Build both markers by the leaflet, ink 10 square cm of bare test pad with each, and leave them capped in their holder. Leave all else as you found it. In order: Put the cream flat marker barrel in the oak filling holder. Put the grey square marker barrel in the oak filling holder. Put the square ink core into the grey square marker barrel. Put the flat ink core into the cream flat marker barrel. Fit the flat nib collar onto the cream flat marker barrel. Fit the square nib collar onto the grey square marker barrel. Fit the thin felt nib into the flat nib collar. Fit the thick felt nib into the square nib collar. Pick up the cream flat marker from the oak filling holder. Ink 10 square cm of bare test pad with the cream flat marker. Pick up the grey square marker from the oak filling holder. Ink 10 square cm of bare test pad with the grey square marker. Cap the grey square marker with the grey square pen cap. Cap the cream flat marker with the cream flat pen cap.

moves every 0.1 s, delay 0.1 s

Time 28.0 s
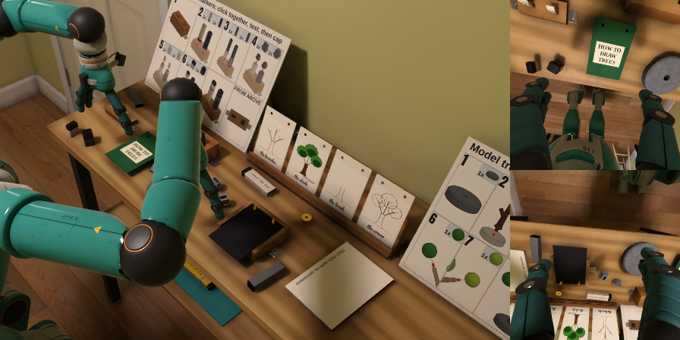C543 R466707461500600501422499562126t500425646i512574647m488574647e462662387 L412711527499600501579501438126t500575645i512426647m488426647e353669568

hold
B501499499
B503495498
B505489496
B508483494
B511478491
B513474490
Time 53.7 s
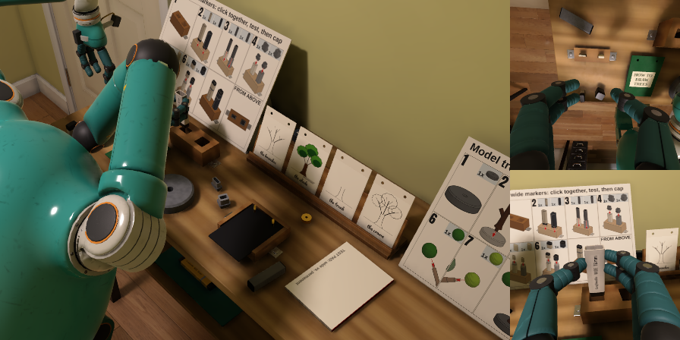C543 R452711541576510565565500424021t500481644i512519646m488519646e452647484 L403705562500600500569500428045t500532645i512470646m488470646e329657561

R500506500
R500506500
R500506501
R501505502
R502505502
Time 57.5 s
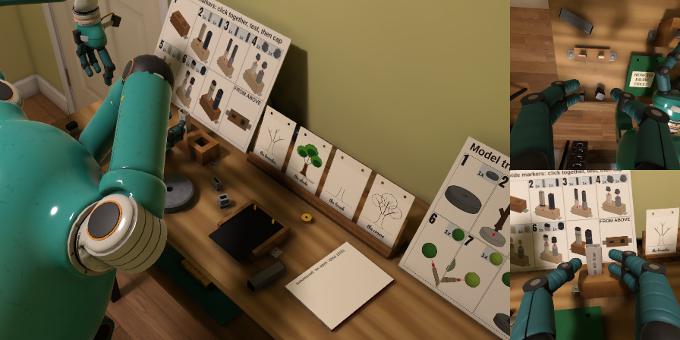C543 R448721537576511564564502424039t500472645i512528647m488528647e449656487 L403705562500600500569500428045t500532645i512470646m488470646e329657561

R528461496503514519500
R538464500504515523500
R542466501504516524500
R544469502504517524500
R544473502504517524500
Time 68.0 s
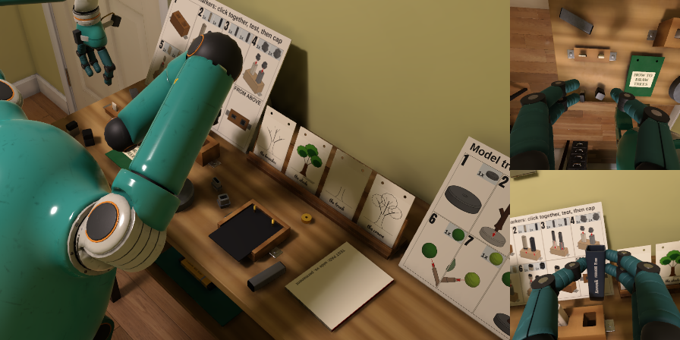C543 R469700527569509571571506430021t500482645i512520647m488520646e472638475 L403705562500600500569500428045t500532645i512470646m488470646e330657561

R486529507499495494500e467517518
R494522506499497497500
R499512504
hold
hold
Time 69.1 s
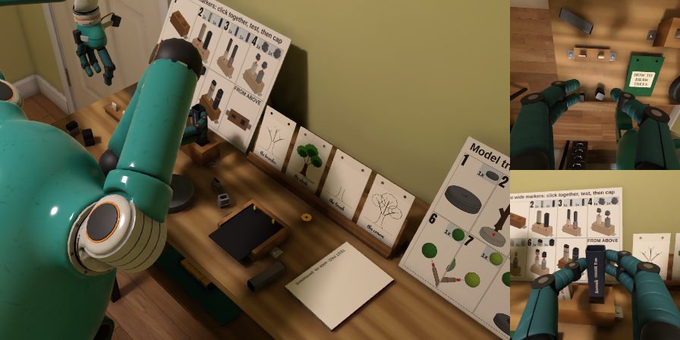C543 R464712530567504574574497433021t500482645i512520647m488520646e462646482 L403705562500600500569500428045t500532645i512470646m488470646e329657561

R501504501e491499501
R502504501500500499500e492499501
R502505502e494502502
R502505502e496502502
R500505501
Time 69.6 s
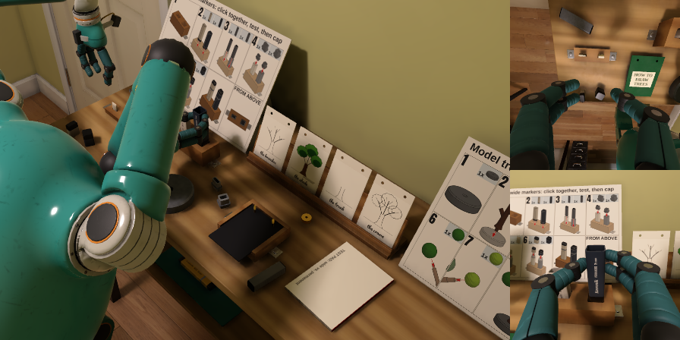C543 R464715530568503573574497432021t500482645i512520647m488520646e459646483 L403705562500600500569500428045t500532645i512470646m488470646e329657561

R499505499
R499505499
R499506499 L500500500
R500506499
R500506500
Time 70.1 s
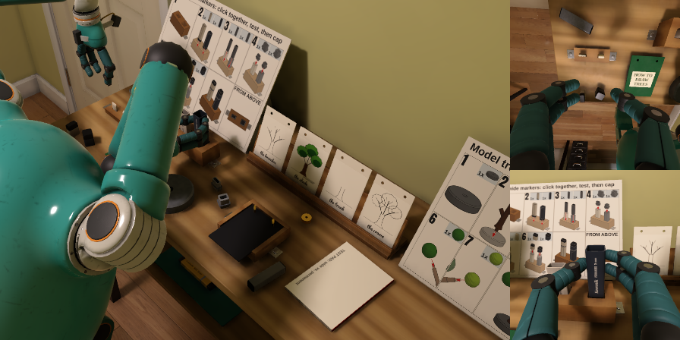C543 R464718530568503573574497432021t500482645i512520647m488520646e458649484 L403705562500600500569500428045t500532645i512470646m488470646e329657561

R500506500
R500505500
R500505500
R500506500
R500506500
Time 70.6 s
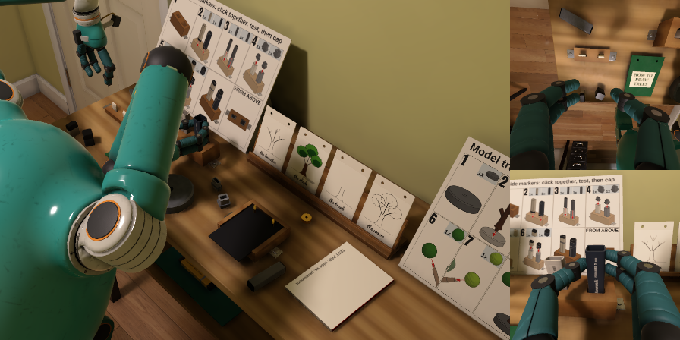C543 R464721530568503573574497432021t500482645i512520647m488520646e458652485 L403705562500600500569500428045t500532645i512470646m488470646e329657561

R500506500
R500506500e495502501
R500506500e493501501
R500504500e494500501
hold
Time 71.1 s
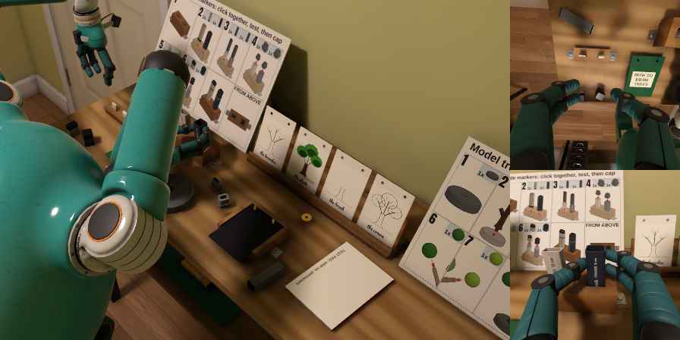C543 R464724530568504573574497432021t500482645i512520647m488520646e456654486 L403705562500600500569500428045t500532645i512470646m488470646e330658561

Ri500474488m500475488
hold
hold
Rt500518492i500482493m500483493
Rt500505499i500496499m500496499
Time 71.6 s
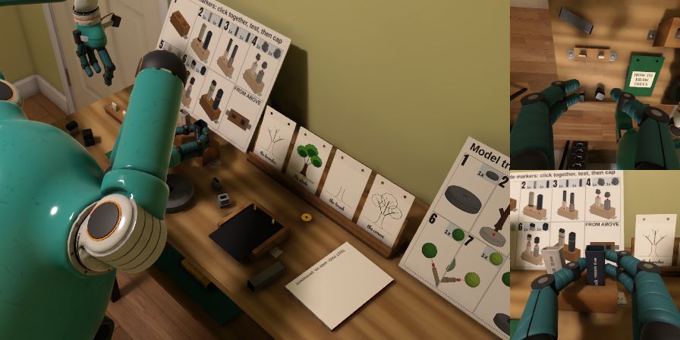C543 R464724530568504573574497432021t500482645i512520646m488519646e455654486 L403705562500600500569500428045t500532645i512470646m488470646e329657561

Rt500499500i500501500m500501500
Rt500498500i500503500m500503500
hold
hold
R499500499t500494500i500505500m500505500
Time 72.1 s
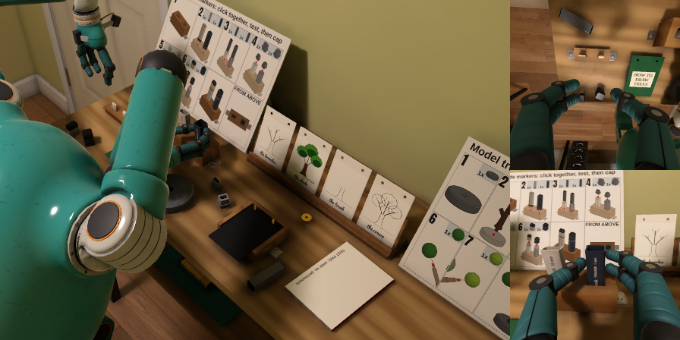C543 R464724530568504573574497432027t500479645i512523647m488522646e455654486 L403705562500600500569500428045t500532645i512470646m488470646e329657561

R497500496
R494499493t500494500i500503500
R490497489
R487495485499501502500t500501500i500499500m500499500e490494499
R487491481494504506500t500509498i500494499m500494499e497483495
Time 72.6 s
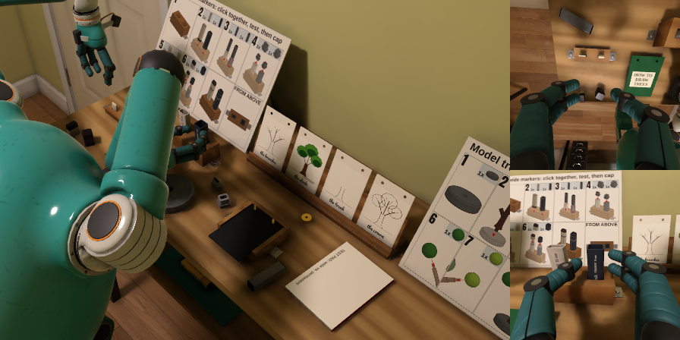C543 R461724527568504573573497432038t500472645i512527647m488527646e454654486 L404705562500600500569500428045t500532645i512470646m488470646e329657561

R491489480489506510500t500504500i500496500m500496500e512476491
R499492482484509514500t500509497i500492498m500493498e527471486
R506496485482510517500t500498501i500500501m500501500
R509498487481510519500i500500501m500500501
R510498488480510520500i500502501
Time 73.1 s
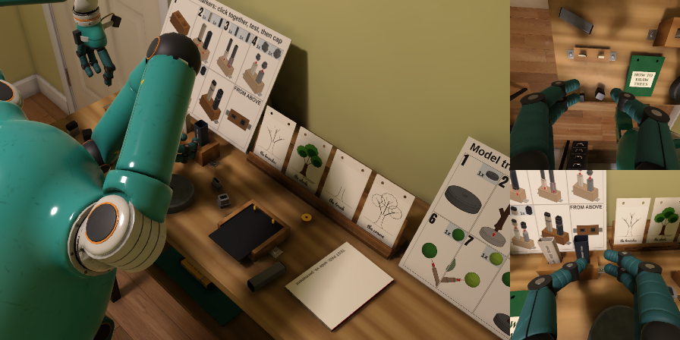C543 R459721517572538558564495424025t500479644i512521646m488522645e462642480 L403705562500600500569500428045t500532645i512470646m488470646e329657561

R510499488480509521500
R511499487482507522500
R513500486483506523500
R514500485484506524500
R515501483485505525500
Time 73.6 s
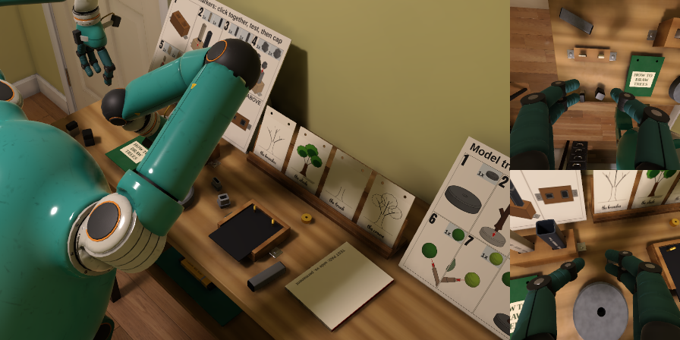C543 R465721509553580528556492417029t500476645i512523647m488522647e489636465 L403705562501600500569500428045t500532645i512470646m488470646e329657561

R516501481486505526500
R518501478489505527500e544515454
R520502474491505528500e542517447
R523503468494504528500e540521437
R527504463497504526500
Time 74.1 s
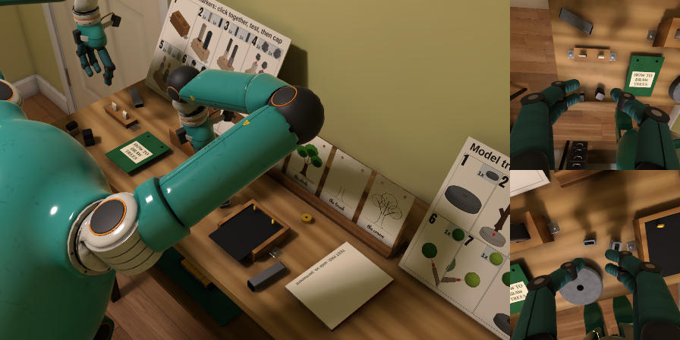C543 R473722496508599507550502414029t500476645i512523647m488522647e513643441 L403705562501600500569500428045t500532645i512470646m488470646e329657561

R529503458501504521500
R530503455503503515500
R529503455503501507500
R529504455502498502500
R529504456501495498500e491503444
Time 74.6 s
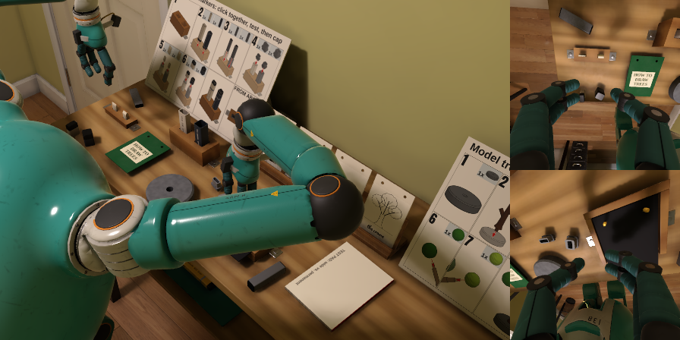C543 R488723473480598510544518412029t500476645i512523647m488522647e525654401 L404705562501600500569500428045t500532645i512470646m488470646e329657561

R528503456500494495500e487501450
R528503455499492494500e484502453
R527505457498492495500
R525507462498493496500
R521510468498495497500
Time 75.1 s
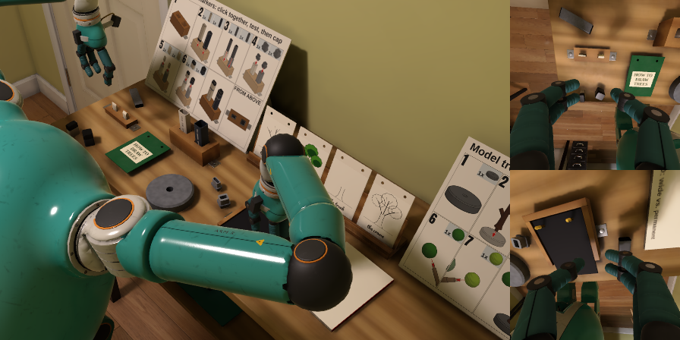C543 R503726450487599508556514419029t500476645i512523647m488522647e517656373 L403705562500600500569500428045t500532645i512470646m488470646e329657561

R515513477498497498500
R509513486
R504507494
hold
R500500500
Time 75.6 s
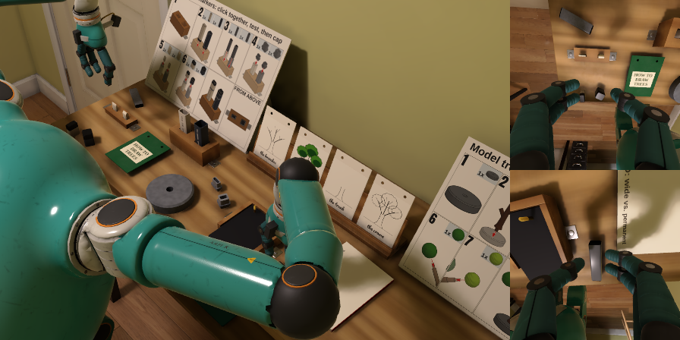C543 R509731441489599506560512421029t500476645i512523647m488522647e512658364 L403705562500600500569500428045t500532645i512470646m488470646e329657561

hold
hold
R501503502
R501507503500499500500
R501511503
R500513502
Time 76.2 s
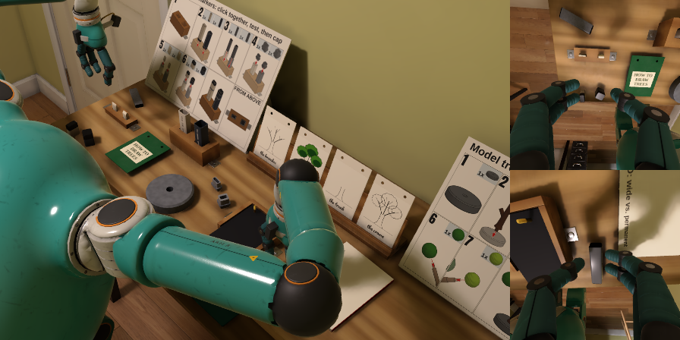C543 R509733442489599506560511421029t500476645i512523647m488522647e513658365 L403705562500600500569500428045t500532645i512470646m488470646e329657561

R500512501
R500509501t500504500i500496500m500496500
R500506500i500495500m500495500
R500504500t500505500i500495500m500495500
Rt500504500i500495500m500495500
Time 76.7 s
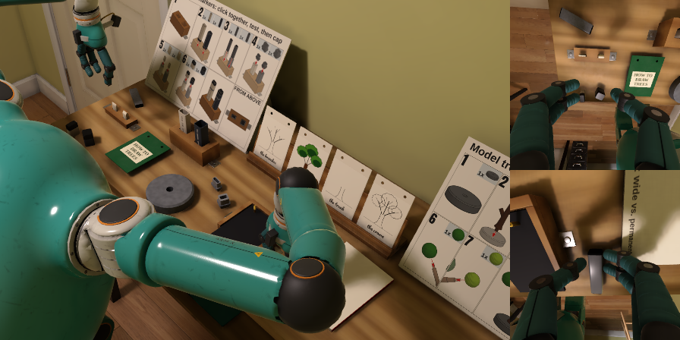C543 R510738442489599506560511421023t500479645i512519647m488519647e515658367 L403705562500600500569500428045t500532645i512470646m488470646e329657561

R500501500t500504500i500495500m500495500
Rt500505499i500496499m500496499
Rt500516493i500488495m500488495
Rt500527486i500479490m500479490
Rt500530483i500477489m500477489
Ri500476489m500476489
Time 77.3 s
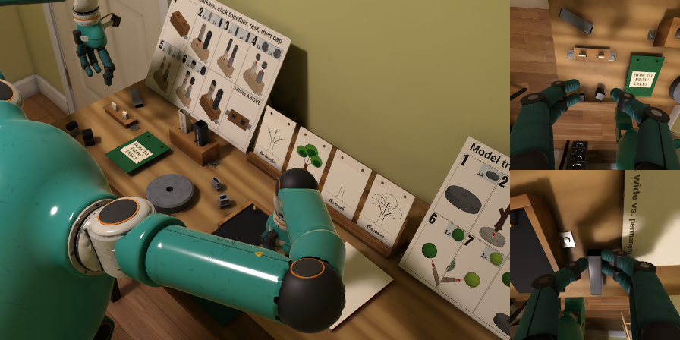C543 R510738442489599506560511421016t500483645i512516646m488516646e515659367 L403705562500600500569500428045t500532645i512470646m488470646e329657561

hold
R500499500t500528485
R500494500
R499487501
R496478507499500497500
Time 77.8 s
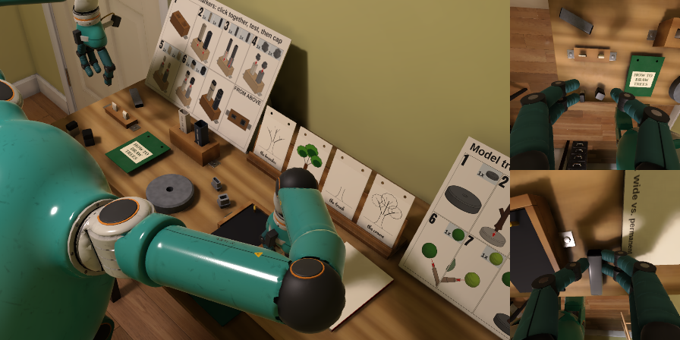C543 R510737442489599506560511421015t500484644i512516646m488516646e514658367 L403705562500600500569500428045t500532645i512470646m488470646e329657561

R492470516497500494500
R485467527495499491500
R479467535494498487500e519483555
R476469541495499483500
R475470543497499480500
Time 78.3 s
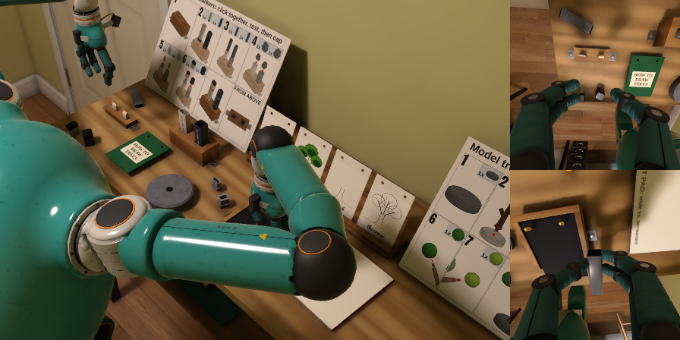C543 R504722452502600500562498422015t500484644i512516646m488516646e520654380 L404705562500600500569500428045t500532645i512470646m488470646e329657561

R474474543500499479500
R474476543503499478500e489472579
R473478543506499477500e478470577
R472479543509498476500
R472481544513497475500
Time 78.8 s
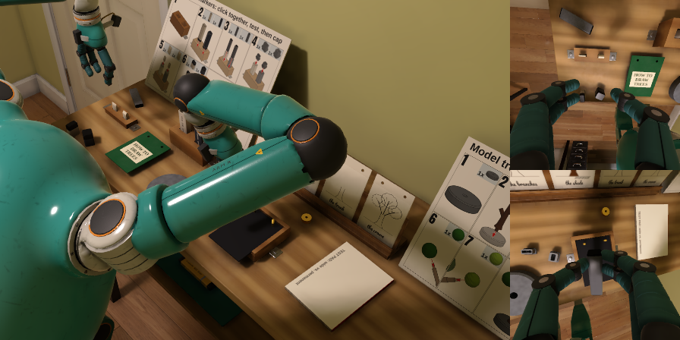C543 R489707478546589503556473422015t500484644i512516646m488516646e514637431 L404705562500600500569500428045t500532645i512470646m488470646e330657561

R472483544516496475500
R473486542519494477500e453485555
R474488541521493479500e452489547
R475490540522491481500e455496540
R476493539523489483500e459502535
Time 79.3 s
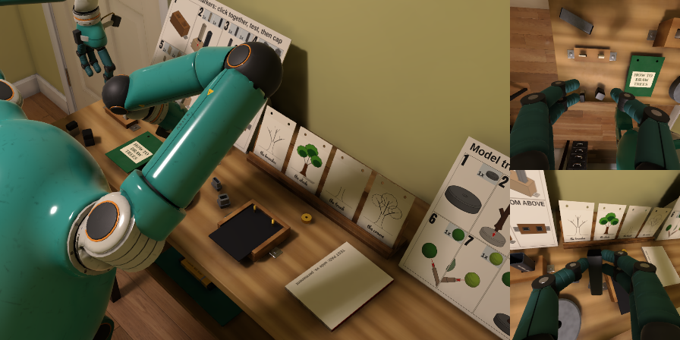C543 R477698499575560529552475418015t500484644i512516646m488516646e495630456 L403705562500600500569500428045t500532645i512470646m488470646e329657561

R478495537524487486500e464506529
R479497537524486487500e467509526
R482502535522485490500e472513522
R486507533519486492500e473511519
R494510526513489495500e475506513
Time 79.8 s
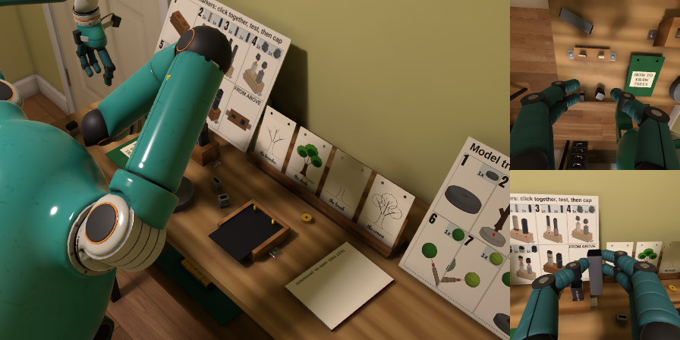C543 R464696522573516567568496427015t500484644i512516646m488516646e472635473 L403705562500600500569500428045t500532645i512470646m488470646e329657561

R500512518507493497500e485504508
R502508510503496499500
R501503503501499500500
hold
hold
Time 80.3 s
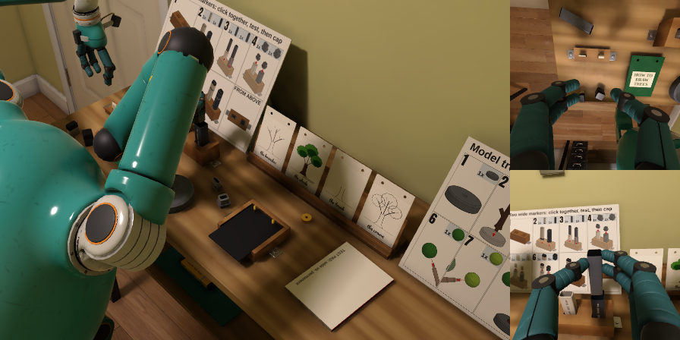C543 R464699530567505574574500433015t500484644i512516646m488516646e468637476 L403705562500600500569500428045t500532645i512470646m488470646e329657561

hold
hold
R500502499500502500500
R500503499500503500500
R499504500
R500505500
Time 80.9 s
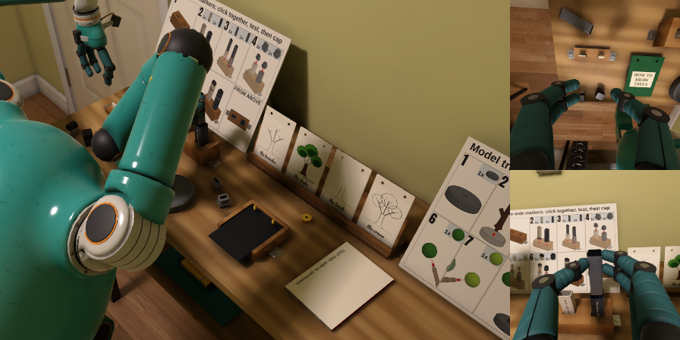C543 R463700529569505572572500431015t500484644i512516646m488516646e468638477 L403705562500600500569500428045t500532645i512470646m488470646e329657561

R501506501
R502505502
R502505503
R501505502
R500505500
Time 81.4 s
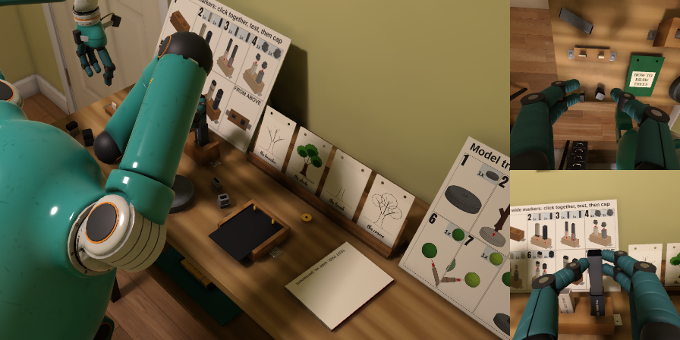C543 R464703530569506572572500431015t500484644i512516646m488516646e468640478 L403705562500600500569500428045t500532645i512470646m488470646e329657561

R500505499
R500505499
R500506500e494500502
R500506500e491499502
R499506500e492502503
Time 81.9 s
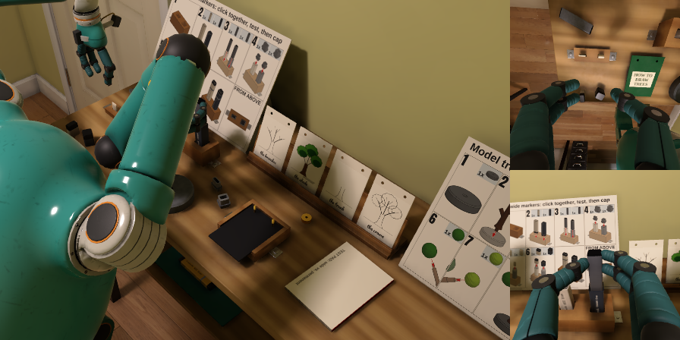C543 R464706530569506572572500431015t500484644i512516646m488516646e467642479 L404705562500600500569500428045t500532645i512470646m488470646e329657561

R499505500e496501502
R500506500t500527486i500475488m500475488e494502502
R500506500e495502502
R500505500
R500506500
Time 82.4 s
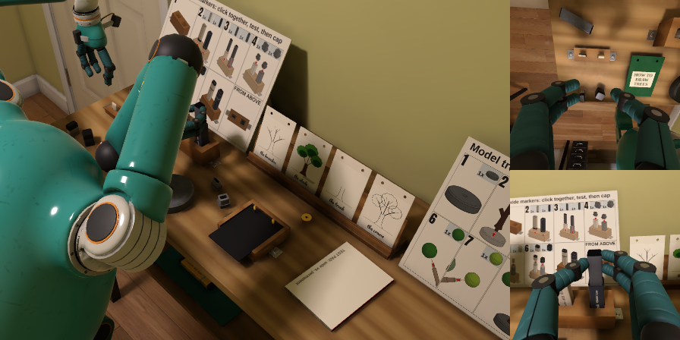C543 R464709530569505572572500431015t500484644i512516646m488516646e463643480 L403705562500600500569500428045t500532645i512470646m488470646e329657561

R500506500
R500506500
R500506500
R500506500
R500504500
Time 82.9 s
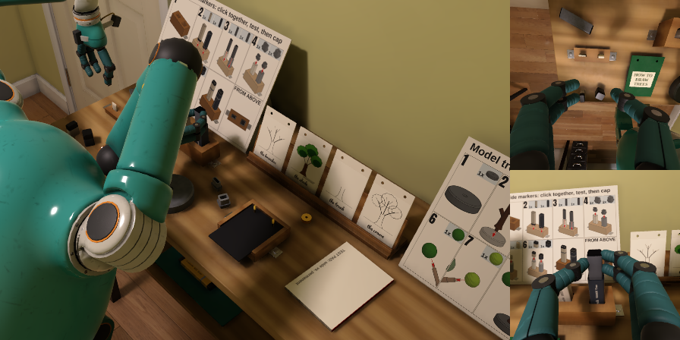C543 R464712530569506572572500431015t500484644i512516646m488516646e463645482 L403705562500600500569500428045t500532645i512470646m488470646e329657561

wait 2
Rt500526487i500477489m500476489
Rt500513495i500488496m500488496
Rt500499500i500500501m500500501
Rt500498500i500502500m500502500
Rt500498500i500502500m500502500
Ri500501499m500501499
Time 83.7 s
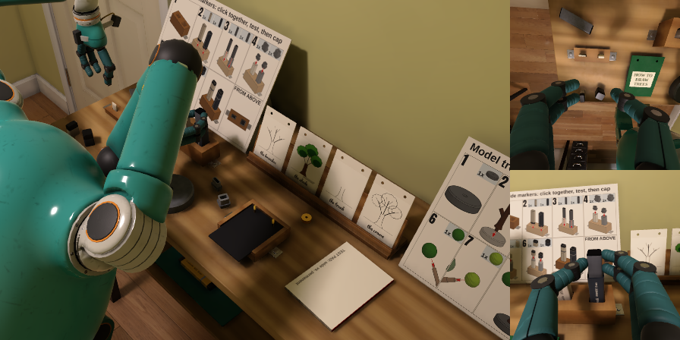C543 R464713530569506572572500431019t500481645i512517647m488517647e463646482 L403705562500600500569500428045t500532645i512470646m488470646e329657561

Rt500501499i500500499m500500499
R500497499t500495500i500505500m500506500
R499492498t500494500i500506500m500506500
R497487497t500494501
R496485496t500498501
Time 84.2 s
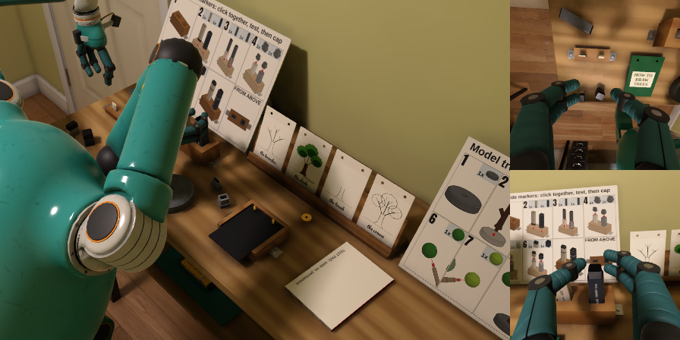C543 R464712529569506572572500431028t500477645i512522647m488522647e463645481 L403705562500600500569500428045t500532645i512470646m488470646e329657561

R496485496
R497486497
R498491498
R499496499
hold
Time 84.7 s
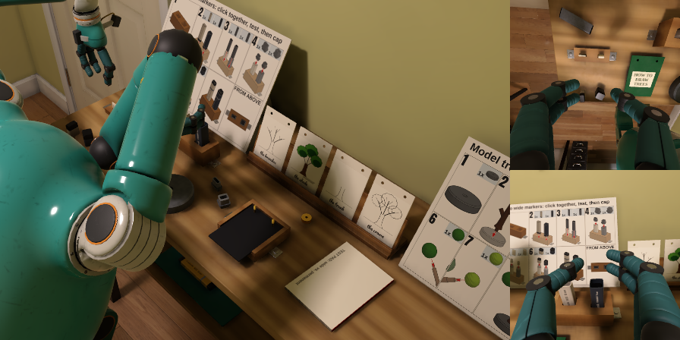C543 R462704528569506572572500431032t500475646i512524647m488524647e463639479 L403705562500600500569500428045t500532645i512470646m488470646e329657561

hold
hold
B496503500
B485510500
B473518499
L495499499500500500500 B464524499
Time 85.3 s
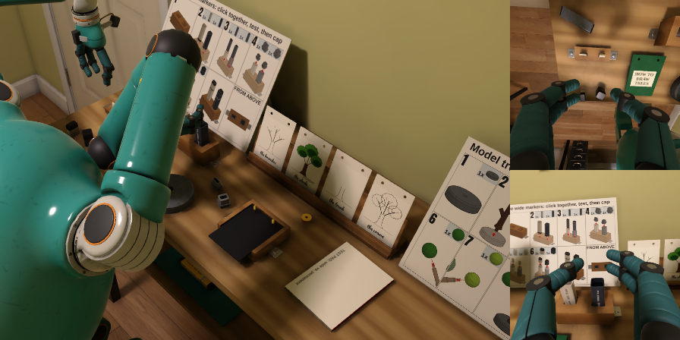C543 R460705527569506572572501431032t500475646i512524647m488524647e460639478 L402705561500600500569500428045t500532645i512470646m488470646e327657561

B463525499
L500500500 B469521499
B480513499
hold
hold
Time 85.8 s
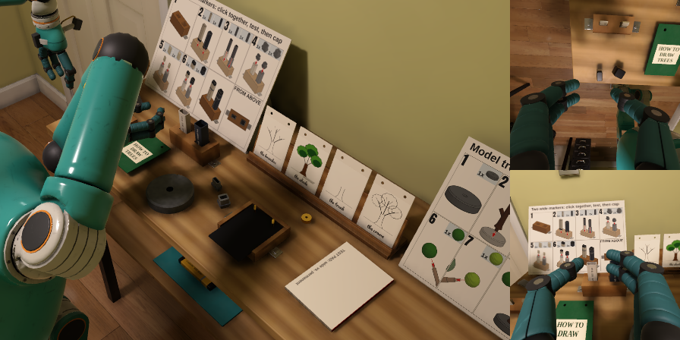C543 R439704523570505572572500430032t500475646i512524647m488524647e440639474 L380705558500600500569500428045t500532645i512470646m488470646e307657558

hold
hold
hold
hold
hold
